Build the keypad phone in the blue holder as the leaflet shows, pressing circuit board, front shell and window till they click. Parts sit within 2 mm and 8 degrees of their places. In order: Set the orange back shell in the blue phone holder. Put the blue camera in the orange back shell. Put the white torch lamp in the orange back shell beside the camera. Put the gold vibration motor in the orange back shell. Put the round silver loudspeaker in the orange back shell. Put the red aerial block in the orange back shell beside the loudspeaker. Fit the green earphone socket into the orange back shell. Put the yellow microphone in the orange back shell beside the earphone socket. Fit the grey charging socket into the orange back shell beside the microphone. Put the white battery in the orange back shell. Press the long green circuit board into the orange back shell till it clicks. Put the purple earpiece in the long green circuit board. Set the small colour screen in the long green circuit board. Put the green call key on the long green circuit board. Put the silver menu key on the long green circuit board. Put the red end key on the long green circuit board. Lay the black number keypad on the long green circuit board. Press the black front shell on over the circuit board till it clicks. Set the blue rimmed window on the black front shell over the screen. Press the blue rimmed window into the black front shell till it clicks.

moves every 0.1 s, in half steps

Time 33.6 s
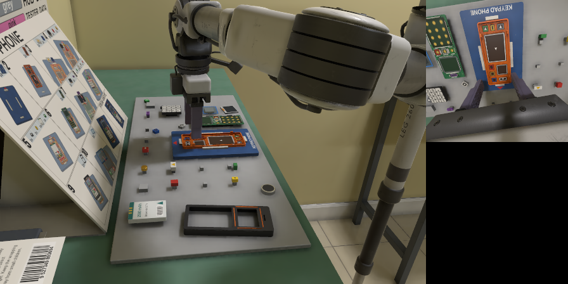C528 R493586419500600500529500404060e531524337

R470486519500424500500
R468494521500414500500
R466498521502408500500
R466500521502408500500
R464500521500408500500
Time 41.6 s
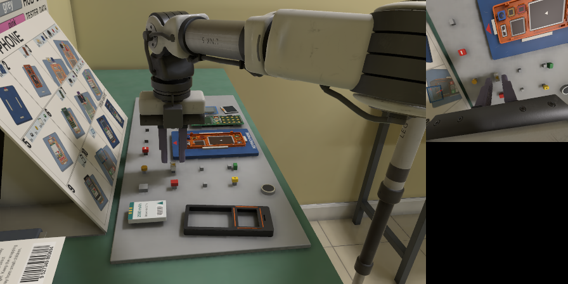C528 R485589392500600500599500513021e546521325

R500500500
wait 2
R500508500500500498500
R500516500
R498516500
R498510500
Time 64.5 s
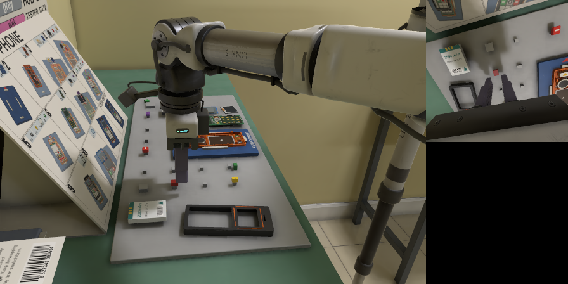C528 R490590378500600500487500599021e556523317

R502516500500498498500
R502516502
R500510500
R500506500
hold
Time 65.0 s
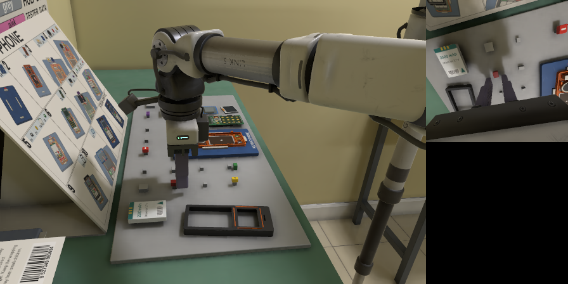C528 R490592378501600500486500599021e555525317

hold
R500500500502500500487
hold
R500500500500500500500
hold
hold
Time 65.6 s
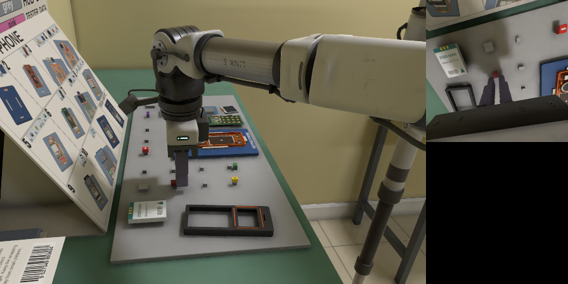C528 R491593379501600500486500599010e556525317

hold
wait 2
R500492500
R500484502
R503474514
R509470533
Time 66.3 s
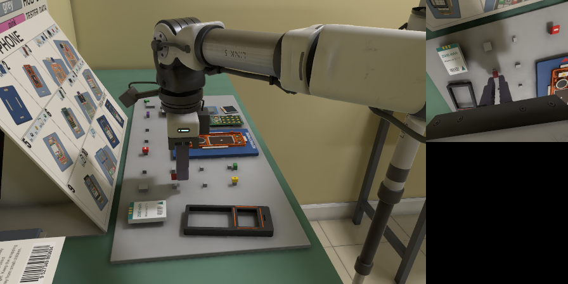C528 R491589380501600500486500599010e556523318

R516472559e476488518
R521480578
R525490598
R528496610
R531504616
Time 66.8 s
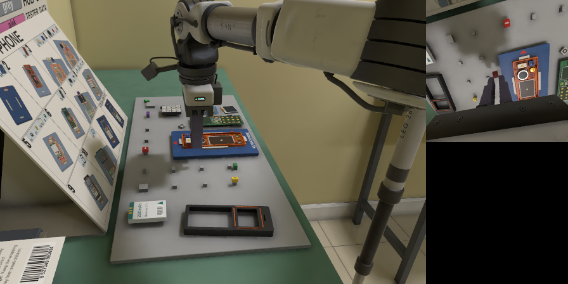C528 R497585403501600500486500599010e546519326

R531510612
R525514594
R519516571
R510512543
R506508524
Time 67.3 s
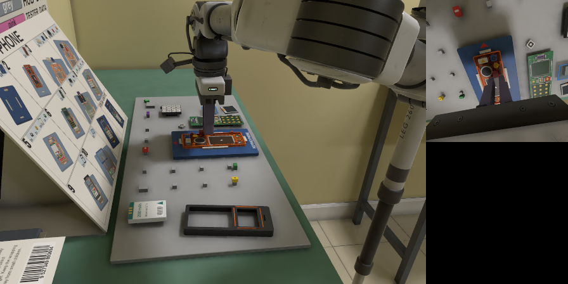C528 R501588421501600499486501599010e533518338

R503504510
hold
R500500500
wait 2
R500506500
R500514502
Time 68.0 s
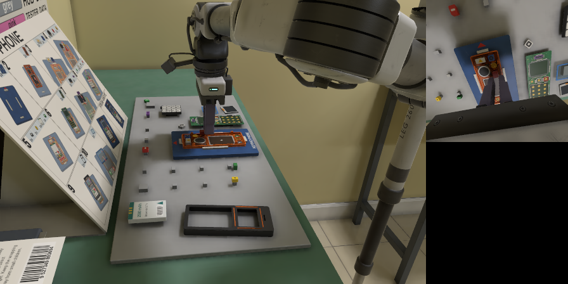C528 R502589422501600500486500599010e533518339

R500514502
R500510500500502500500
hold
R500504500
hold
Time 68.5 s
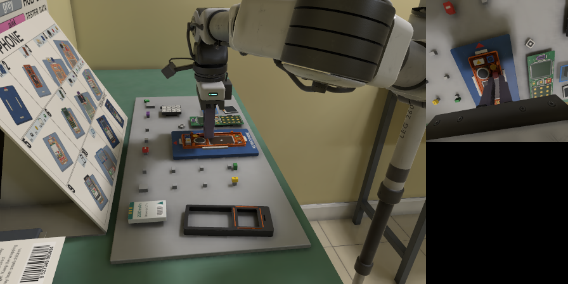C528 R502591422501600500487500599010e532519339

hold
hold
R500500500500500500503
hold
hold
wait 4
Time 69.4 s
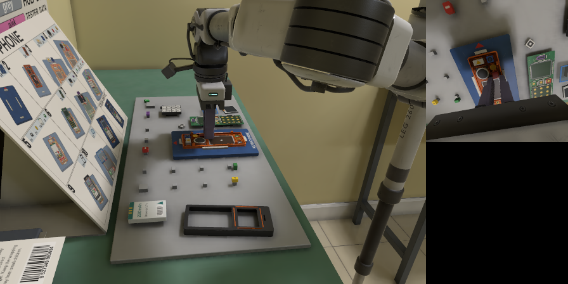C528 R502591422501600500487500599013e532519339

R500492500
R502484498
R507474487500500502500
R515470472500500504500
R528472451499502508500e550486453
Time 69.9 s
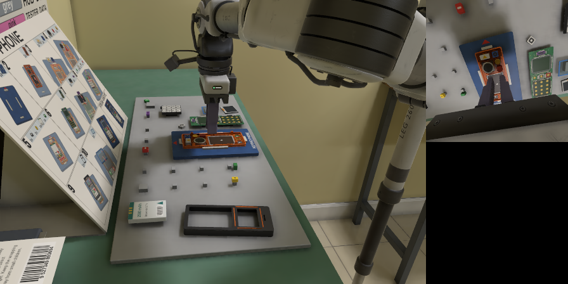C528 R504586419499600500487500599013e535517336

R538480432497504512507e569490439
R546498417498504516500
R550514409498504516500
R545526421499504514500
R535530440499504510500
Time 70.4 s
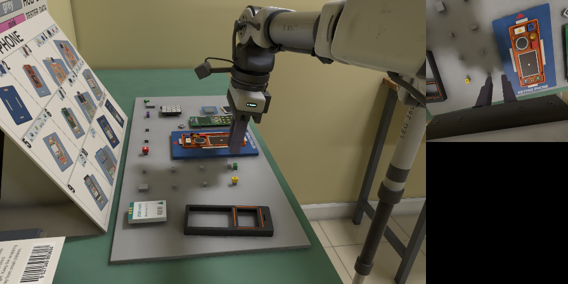C528 R515588399485599499491500600020e557517319

R521524464499502506500
R510514479
R505506491
R502502498500500500500
hold
hold
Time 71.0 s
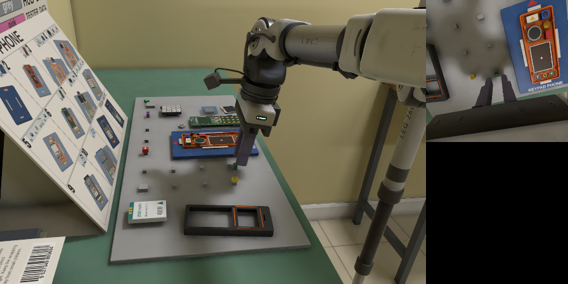C528 R517590395483599499491500600020e564519315

hold
R498504500500502500500
R498508500
R498510500
R498510500
R498510500
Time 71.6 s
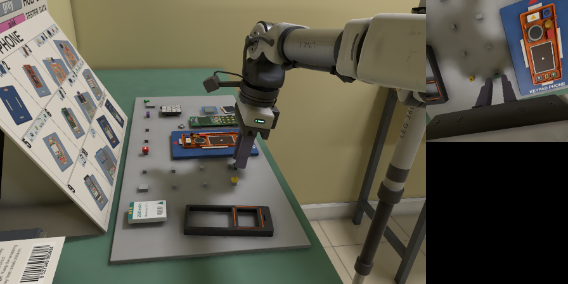C528 R517592395483599499492500600020e563519315

R498508500
R498506500
hold
R500502500
R500500500500500500488
hold
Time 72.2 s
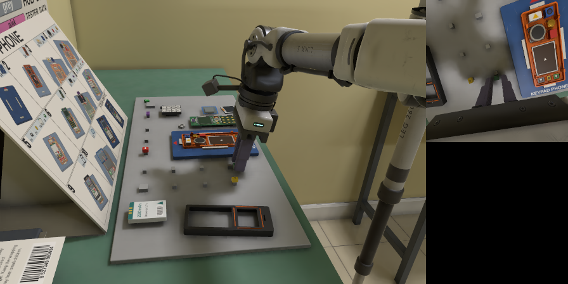C528 R516594395483599499492500600020e563520315

hold
hold
hold
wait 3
R500498500
R500494500
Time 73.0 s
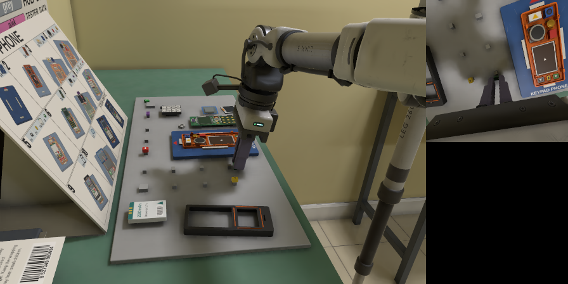C528 R516593395483599499492500600010e563520315

R502492500501500494500
R504492500501500488500
R504492500502500480500
R506494499502502474500
R508494501503500468500
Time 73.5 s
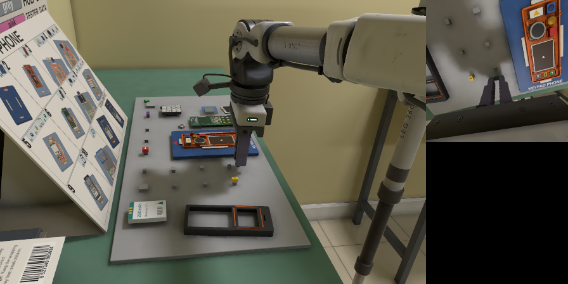C528 R517591395498600500493500600010e561520316

R508494501503500464500
R508494501502500462500
R510496499502500460500
R510498499502500460500
R510498499502500460500
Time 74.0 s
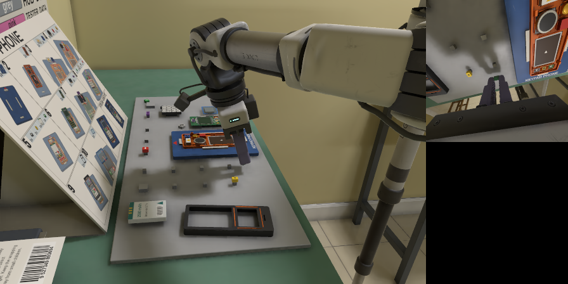C528 R520590395532595503493499600010e553523320

R510500499502500460500
R508502501502500460500
R508504501502500462500
R508506501502500462500
R508504499501500468500
